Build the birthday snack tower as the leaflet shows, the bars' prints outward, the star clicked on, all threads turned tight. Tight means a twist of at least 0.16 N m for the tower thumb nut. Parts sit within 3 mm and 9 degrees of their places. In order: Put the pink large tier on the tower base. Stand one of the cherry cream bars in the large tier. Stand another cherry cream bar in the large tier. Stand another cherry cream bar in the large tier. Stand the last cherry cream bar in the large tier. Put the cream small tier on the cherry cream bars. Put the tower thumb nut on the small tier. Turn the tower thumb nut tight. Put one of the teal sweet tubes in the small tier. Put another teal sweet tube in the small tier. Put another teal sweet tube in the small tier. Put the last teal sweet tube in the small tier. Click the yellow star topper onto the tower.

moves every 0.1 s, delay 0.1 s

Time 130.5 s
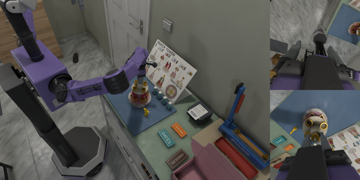C549 R505715452500600500481500598035e479635376 L405632540500600500567500426094e330612526

R500500500500500500488
hold
hold
hold
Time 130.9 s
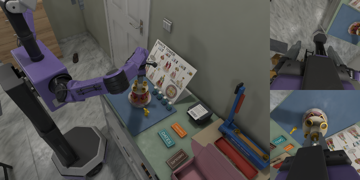C549 R505715452500600500481500598027e479635376 L405632540500600500567500426094e330612526

R500500500500506500500
R500500500500517500496
R500500500500534500500
R500500500500551500500e493485508
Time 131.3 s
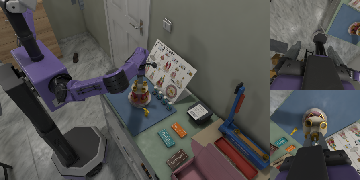C549 R505715452500600500490500600027e478635377 L405632540500600500567500426094e330612526

R500500500500564500500
R500500500499572500500
R500500500499575500500e486476517
R500500500499576500500
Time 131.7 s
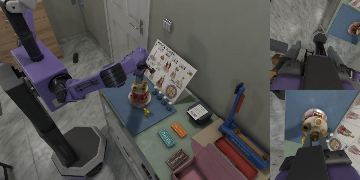C549 R505715452500600500554500584027e476629380 L405632540500600500567500426094e330612526

R500500499499576500500
R500500499500576500500
R500500499500576500500e480476525
R500500499500576500500
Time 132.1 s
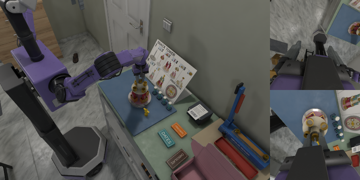C549 R505715452500600500598500518027e470621386 L405632540500600500567500426094e330612526

R500500499499576500500
R500500499499576500500
R499500499499576500500e477485531
R499500500500576500500
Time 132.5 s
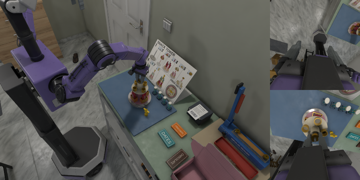C549 R505715452500600500580500440026e464614395 L405632540500600500567500426094e330612526

R499500500500576500500
R499500500500576500500
R499500500499576500500
R499500500499576500500
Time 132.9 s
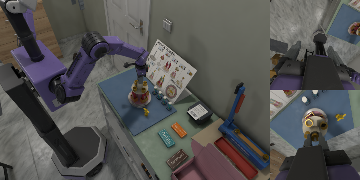C549 R505716452500600501510501401026e456611405 L405632540500600500567500426094e330612526

R499500500499576500500
R500500500500576500500e479500530
R500500499500576500500
R500500499500576500500
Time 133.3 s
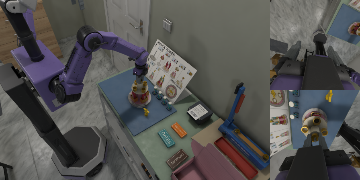C549 R505716452499600500434500425026e449610416 L405632540500600500567500426094e330612526

R500500499499576500500
R500500500499576500500
R500500500499576500500
R500500500499576499500
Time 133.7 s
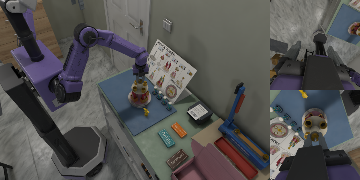C549 R505716452499600500400499498026e443611424 L405632540500600500567500426094e330612526

R500500500499570499500
R500500500499559499500
R500500500500543500500
R500500500500525500500
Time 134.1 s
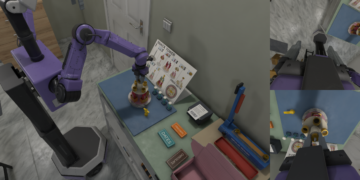C549 R505716452500600500424500565026e438614432 L405632540500600500567500426094e330612526

hold
hold
hold
hold
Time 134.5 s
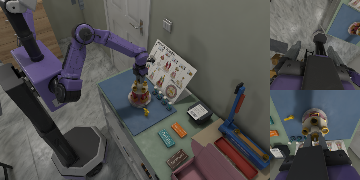C549 R505716452500600500435500576025e437615434 L405632540500600500567500426094e330612526

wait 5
R500500500500500500510
hold
hold
hold
R499500500500494500500
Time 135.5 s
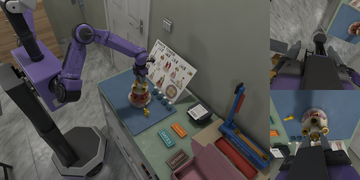C549 R505716452500600500435500576035e437615434 L405632540500600500567500426094e330612526

R499500499500484500500
R500500500500468500500
R500500500500451500500
R500500500500439500500
